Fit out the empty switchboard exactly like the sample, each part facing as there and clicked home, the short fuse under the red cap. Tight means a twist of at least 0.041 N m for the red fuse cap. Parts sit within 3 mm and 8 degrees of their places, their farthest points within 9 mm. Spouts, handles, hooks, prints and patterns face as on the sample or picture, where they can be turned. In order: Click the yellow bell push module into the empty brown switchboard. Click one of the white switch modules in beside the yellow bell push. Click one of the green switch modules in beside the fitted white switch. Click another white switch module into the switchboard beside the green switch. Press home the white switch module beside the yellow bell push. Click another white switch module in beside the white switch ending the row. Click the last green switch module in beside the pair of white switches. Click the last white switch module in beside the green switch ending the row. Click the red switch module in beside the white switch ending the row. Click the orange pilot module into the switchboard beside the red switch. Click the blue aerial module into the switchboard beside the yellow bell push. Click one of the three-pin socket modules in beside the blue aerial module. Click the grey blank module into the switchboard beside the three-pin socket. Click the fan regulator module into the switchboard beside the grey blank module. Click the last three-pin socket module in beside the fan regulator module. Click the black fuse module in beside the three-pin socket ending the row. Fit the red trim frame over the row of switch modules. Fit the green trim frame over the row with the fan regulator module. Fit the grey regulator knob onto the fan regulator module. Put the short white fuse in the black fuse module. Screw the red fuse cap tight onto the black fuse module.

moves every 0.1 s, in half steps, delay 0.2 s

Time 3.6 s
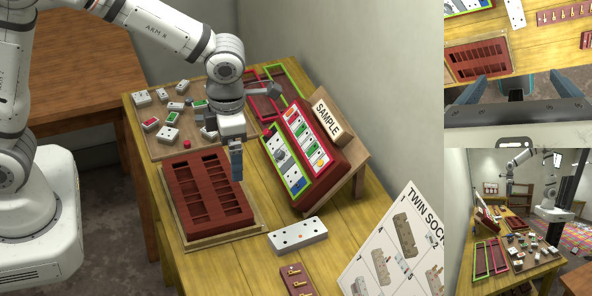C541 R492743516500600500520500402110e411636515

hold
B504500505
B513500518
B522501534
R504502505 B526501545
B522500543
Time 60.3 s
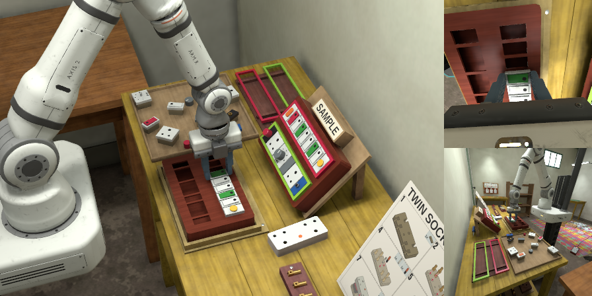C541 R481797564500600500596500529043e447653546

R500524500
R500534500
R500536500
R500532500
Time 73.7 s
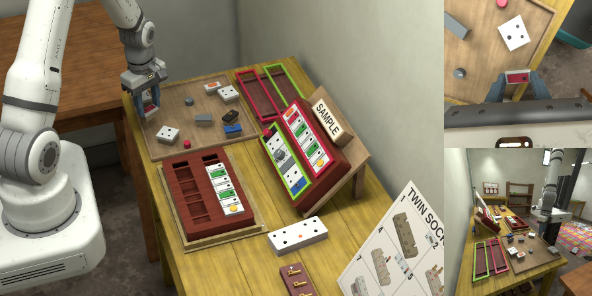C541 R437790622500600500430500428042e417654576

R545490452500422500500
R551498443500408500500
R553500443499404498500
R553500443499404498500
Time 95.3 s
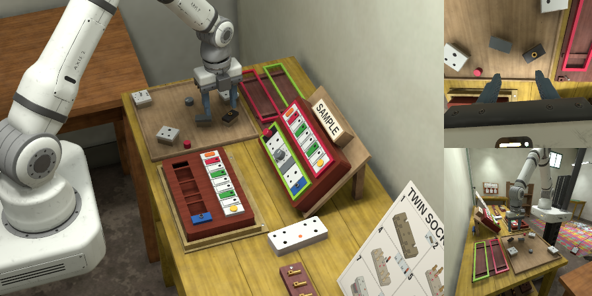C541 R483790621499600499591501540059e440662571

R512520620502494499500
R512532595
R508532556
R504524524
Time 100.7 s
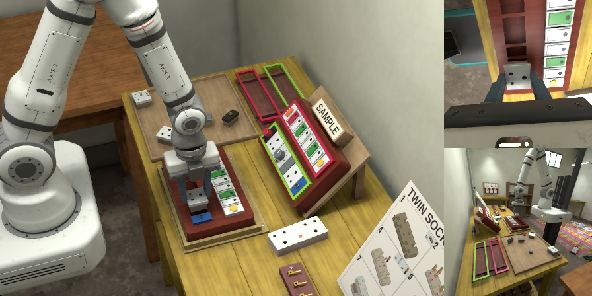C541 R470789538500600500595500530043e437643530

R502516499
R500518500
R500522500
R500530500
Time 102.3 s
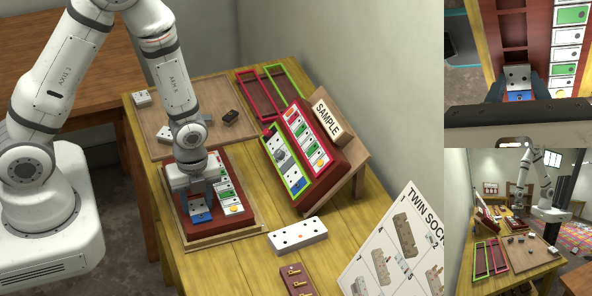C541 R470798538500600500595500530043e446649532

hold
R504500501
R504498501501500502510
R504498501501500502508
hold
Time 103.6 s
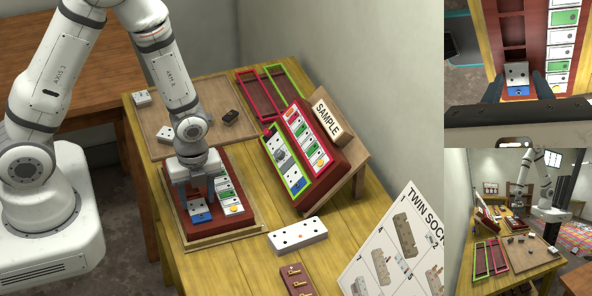C541 R470793539499600500595501530051e442646531

R499500614500512500500
R500500628500514500500
R499498633502516499500
R499498633503516501500
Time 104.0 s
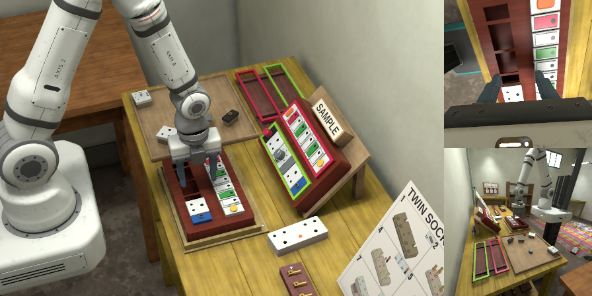C541 R471791556499600499597501523060e438645538

R500500635503516501500
R501500637500514500500
R501500637500514500500
R500498635502514499500
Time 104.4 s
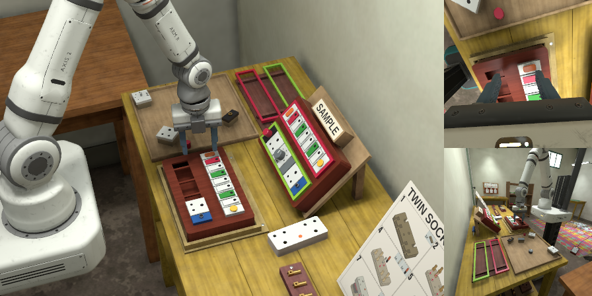C541 R471791583499600500599501512060e436649552

R499500633503516501500
R501504630503516501500
R501520613502514499500
R501532588502510499500
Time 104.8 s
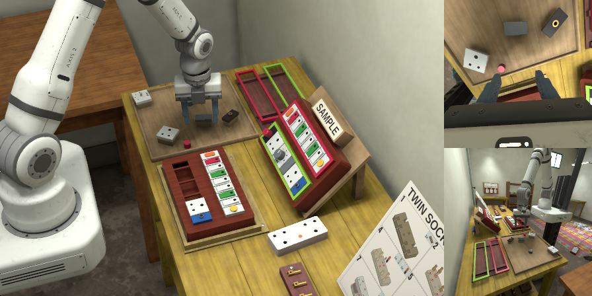C541 R471790609499600499600501502060e435655566

R500532551
R499522523
R501512504
hold
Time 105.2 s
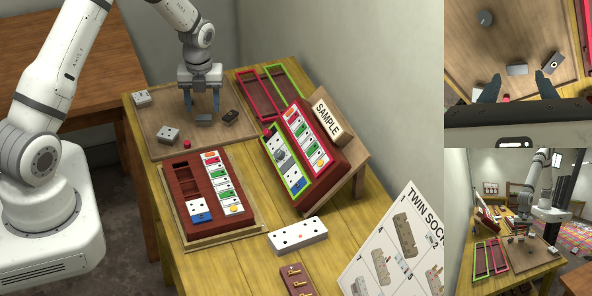C541 R471796625499600500600501496060e436664577

R501500497500500500500
hold
hold
hold
R498510501500498500500
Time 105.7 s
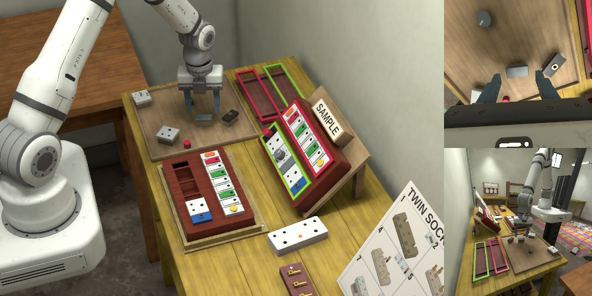C541 R471797625499600500600501496060e436665578

R496520501500496500500
R498526501500496500500
R500524500
R500516500
R500510500500500500460
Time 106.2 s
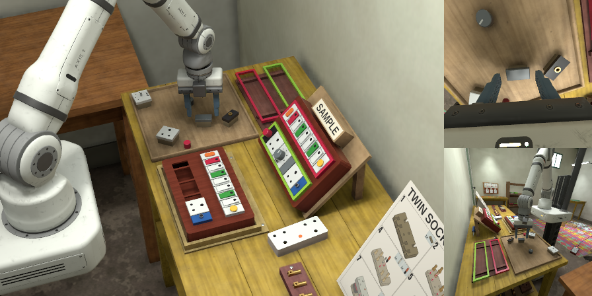C541 R471800625499600500600501498060e437667579

R500504500500500500460
R500502500500500500460
hold
R500500500500500500460
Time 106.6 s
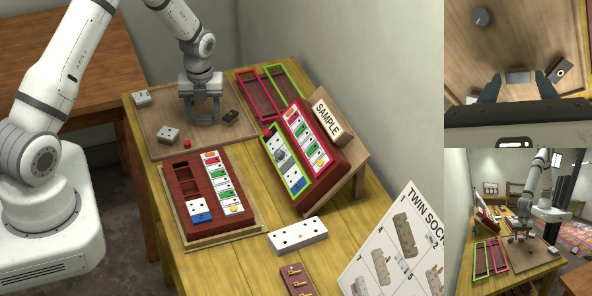C541 R471803625499600500600501498059e438669580

R499500498500500500490
R499496498500500500490
R499486498500500500490
R500470500
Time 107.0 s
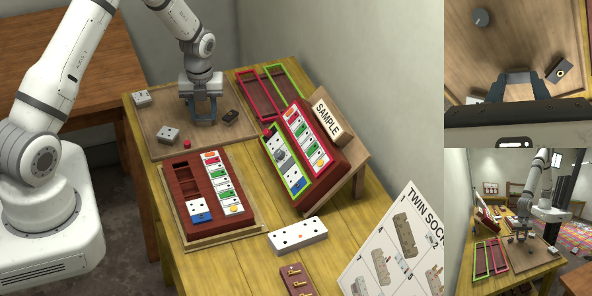C541 R471803625499600500600501498042e438669580

R500440500
R499416496
R498420480500498500500
R498444454500494500500
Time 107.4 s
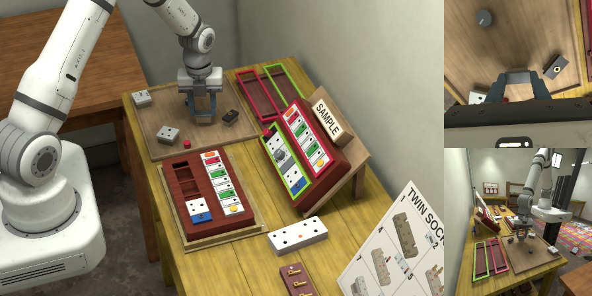C541 R471797625499600500600501498042e436665578

R498472418500490500500
R496490392500488500500
R494500373500486500500
R496502371498486501500
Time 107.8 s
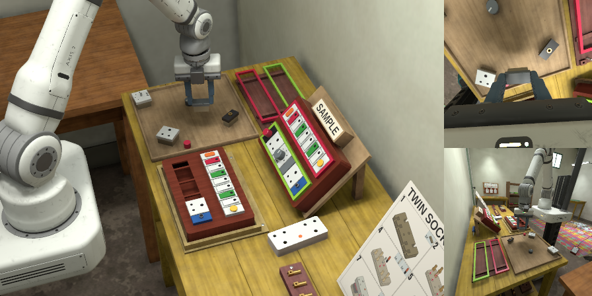C541 R471785617499600501600501502042e432655568

R495500369498484501500
R495500369497484499500
R495500369499486498500
R496500371498486501500
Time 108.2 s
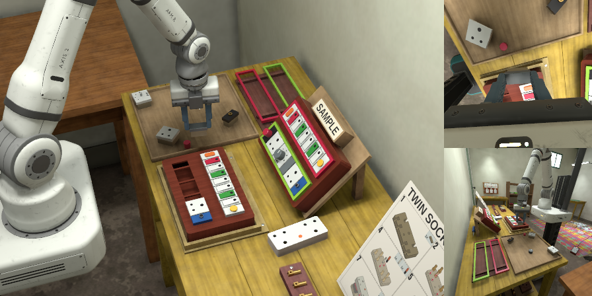C541 R469785591499600501599501512042e432648555

R496500371498486501500
R494504373498486501500
R495512390499488498500
R497520413497490499500
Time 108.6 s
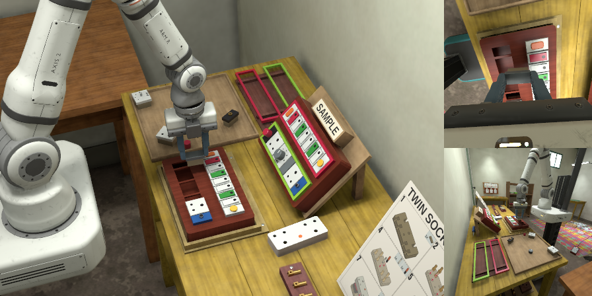C541 R468785565499600500598501522042e432643542

R500520449498494501500
R501516479
hold
R500504500
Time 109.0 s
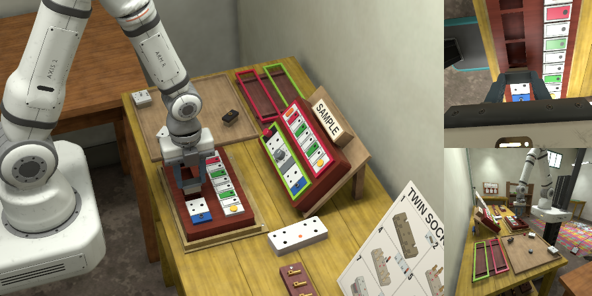C541 R467788548499600500596501529042e434642534

hold
hold
hold
R501506502500498500500
R501514502
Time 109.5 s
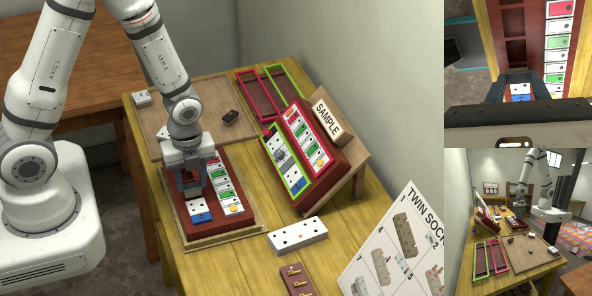C541 R467789547499600500596501529042e436643535

R501518502
R500516500
R500518500
R500522500
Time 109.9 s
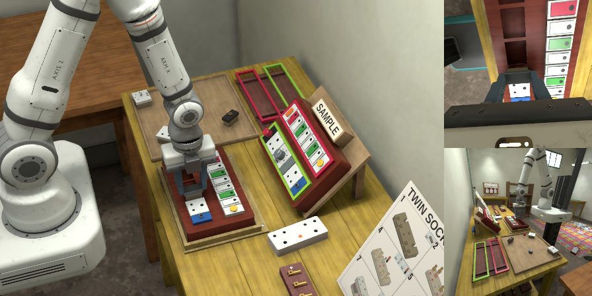C541 R467792547499600500595501530042e438644536

R500530500
R500532500
R500524500
hold
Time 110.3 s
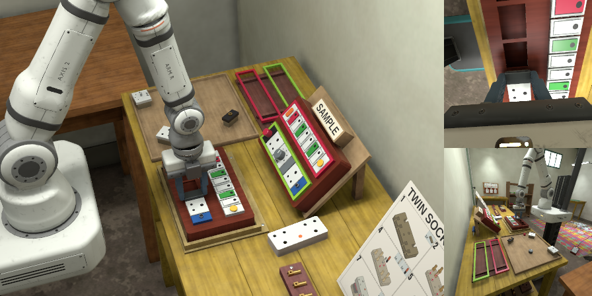C541 R467796547499600500595501530042e442647537

hold
R500524500
R500534500
R500536500
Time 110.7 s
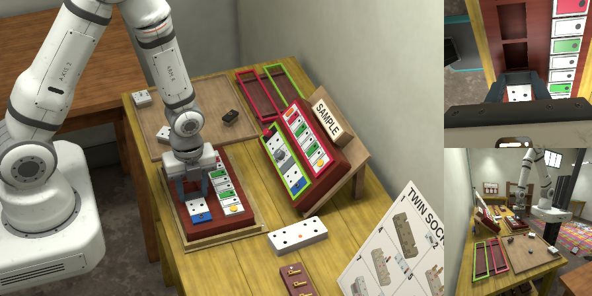C541 R467797547499600500595501530042e444648538

R500530500
R503502501
hold
R503502501500500500500
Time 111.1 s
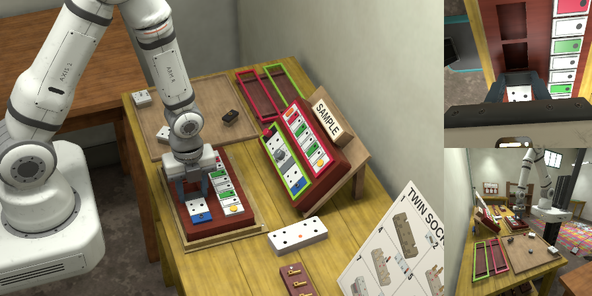C541 R467798547500600500596500530042e445649538

hold
hold
R503500501
R503500501500500500510
R502498499500500500508
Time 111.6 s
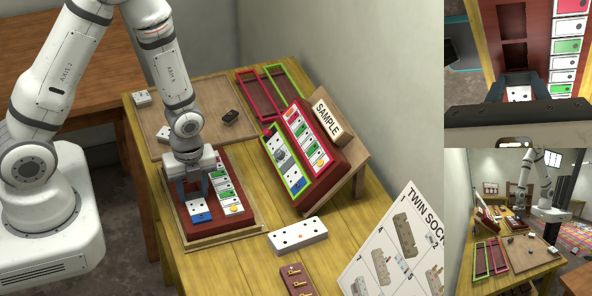C541 R467798547499600500595501530042e444649538

hold
hold
R500498500
R500488500
